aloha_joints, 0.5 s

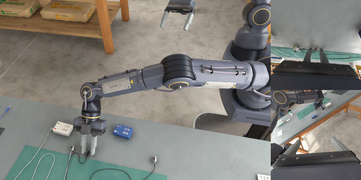R joints -5 12 3 117 46 44 95, 418 -37 222, 20 78 -59, 88 -41 -25, 110. L joints 15 69 2 39 -68 71 101, 651 506 16, -2 67 -74, -100 -2 0, 26. Torso joints 511. Camera 342 827 783, 20 -63 -75, -97 -24 -6
[0.267, 1.201, 0.036, 0.684, -1.190, 1.231, 1.768, 0.23, -0.081, 0.204, 0.047, 2.038, 0.805, 0.761, 1.654, 1.00, 0.511]

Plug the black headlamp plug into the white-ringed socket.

[0.268, 1.200, 0.035, 0.685, -1.190, 1.230, 1.768, 0.00, -0.081, 0.204, 0.047, 2.038, 0.805, 0.761, 1.654, 1.00, 0.511]
